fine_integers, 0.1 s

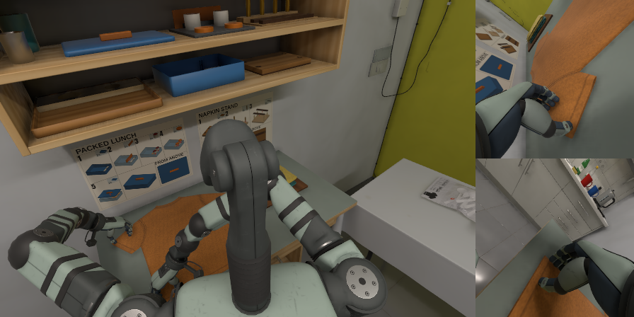R 277 232 23, 0 0 -100, -33 94 0, 34, tips 13 16 104, 18 62 105, 3 62 105, -10 63 102. L 537 430 20, 4 4 -100, -56 83 1, 42, tips 13 -12 104, 18 -66 105, 4 -67 105, -10 -67 102. Base. Camera -189 35 800, 83 -9 -55, -14 -99 -6
27672,23214,2307,5245,-30924,8,3354,1260,1621,10444,1765,6244,10529,342,6227,10535,-1039,6267,10230,53725,42989,1962,-9003,29560,333,4189,1288,-1199,10425,1762,-6624,10536,352,-6672,10509,-1038,-6716,10218,0,0,0

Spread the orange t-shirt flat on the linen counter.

27699,23186,1938,5244,-30920,15,3331,1285,1669,10468,1761,6270,10555,342,6196,10513,-1043,6319,10227,53786,42968,1534,-9004,29544,324,4220,1307,-1162,10428,1758,-6619,10535,351,-6664,10512,-1040,-6698,10216,2,-4,3
